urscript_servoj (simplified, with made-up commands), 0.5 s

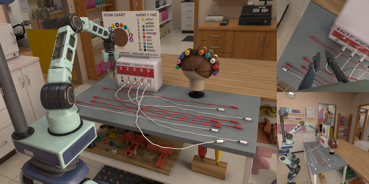R joints -24 44 -21 75 25 57 -49, 646 155 126, 12 13 -98, 72 -69 -1, 22. Torso joints 318. Base. Camera -585 -711 702, 79 43 -43, 45 -89 -8
servoj([-0.4208, 0.7742, -0.3650, 1.3089, 0.4354, 0.9909, -0.8529])
rq_move(215)
set_torso([0.318])
set_base([0.000, 0.000, 0.0000])

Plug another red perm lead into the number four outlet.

servoj([-0.4176, 0.8424, -0.2754, 1.2311, 0.4115, 1.0215, -1.1415])
set_base([0.000, 0.000, -0.0001])
